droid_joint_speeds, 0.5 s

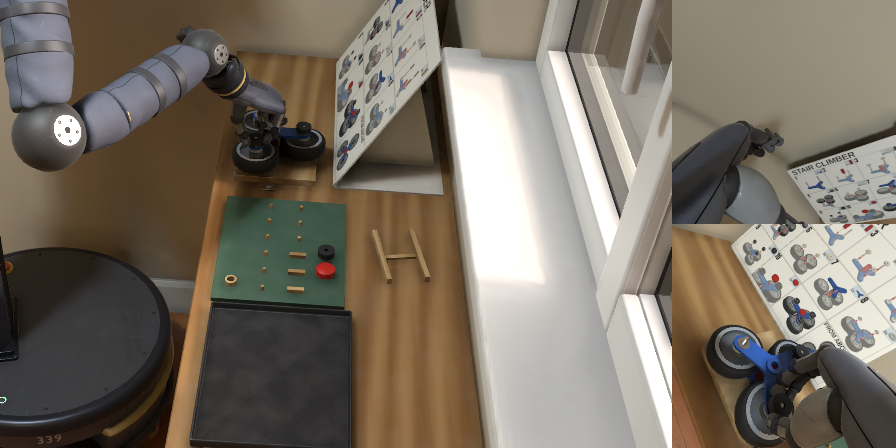R joints -3 44 -31 122 17 -59 30, 401 -194 834, -1 1 -100, 95 31 0, 17, tips 15 30 124, 25 61 125, 7 63 125, -10 43 56, -22 42 51. L joints 87 -7 -36 71 26 -115 41, 609 -23 1313, 0 0 -100, -100 0 0, 96, tips 15 12 123, 21 -106 124, 4 -106 125, -13 -107 122, -28 -104 102. Torso joints 782. Camera 111 -1605 1815, 24 74 -63, 97 -24 8

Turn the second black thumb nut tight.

[-0.02, -0.04, 0.02, 0.01, -0.07, -0.05, 0.06, 0.98, 0.000, 0.000, 0.000, 0.000, 0.000, 0.000, 0.000, 0.000, 0.000, 0.000, 0.000, 0.000, 0.000, 0.000, 0.000, 0.00, 0.00, 0.00, 0.00, 0.00, 0.00, 0.00, 0.00, 0.000, 0.000, 0.000, 0.000, 0.000, 0.000, 0.000, 0.000, 0.000, 0.000, 0.000, 0.000, 0.000, 0.000, 0.000, 0.000]
